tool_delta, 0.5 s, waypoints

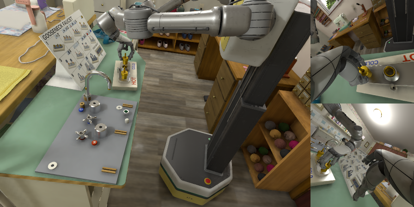R -131 448 1218, -40 79 -47, -52 -62 -59, 104, tips 9 -10 133, 25 112 135, 6 113 135, -11 113 131. L -109 557 1030, 0 100 0, -84 0 -54, 34, tips 14 -24 135, 26 -74 135, 7 -75 135, -11 -46 61. Base. Camera 1479, 8 66 75, 99 -12 0

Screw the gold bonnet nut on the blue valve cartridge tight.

R500501500500500500500t500500500i500500500m500500500r500500500 L502501499500501424507t500503500i500496500m500497500r500501505 B500500500
